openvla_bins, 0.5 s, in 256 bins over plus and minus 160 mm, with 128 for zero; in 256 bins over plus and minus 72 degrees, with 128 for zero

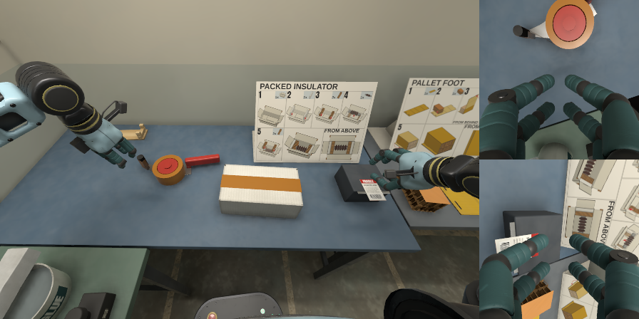R 389 25 515, -7 0 100, -9 -100 0, 21, tips 19 -19 131, 19 19 131, -19 19 131, -19 -19 131. L -314 -6 500, -2 50 87, 89 40 -21, 10, tips 19 14 131, 19 -13 131, -19 -13 131, -19 13 131. Base. Head -6 50. Camera 1410, 0 -64 -77

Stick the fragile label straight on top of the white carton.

128 128 128 128 128 128 50 128 128 128 128 128 128 128 128 128 128 128 128 128 128 128 128 128 128 23 128 128 128 128 128 128 128 128 128 128 128 128 116 131 117 128 128
